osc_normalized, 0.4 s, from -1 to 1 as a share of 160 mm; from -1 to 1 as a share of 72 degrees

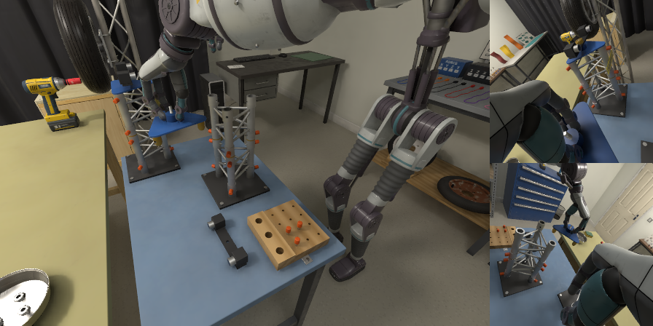R 562 -381 1134, 0 0 -100, 70 71 0, 11, tips 22 36 153, 23 81 155, 8 54 92. L 780 -51 1041, -2 -3 -100, -73 68 -1, 22, tips 22 -34 153, 35 -76 155, 10 -76 154. Base. Camera 797 528 1283, -29 -75 -60, -93 36 -1

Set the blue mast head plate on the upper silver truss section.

[0.000, 0.000, 0.000, 0.000, 0.000, 0.000, 0.80, 0.000, 0.000, 0.000, 0.000, 0.000, 0.000, 0.000, 0.000, 0.000, -0.371, -0.041, 0.435, -0.005, 0.003, 0.105, 0.88, 0.000, 0.000, 0.000, 0.000, 0.000, 0.000, 0.000, 0.000, 0.000, 0.000, 0.000, 0.000]
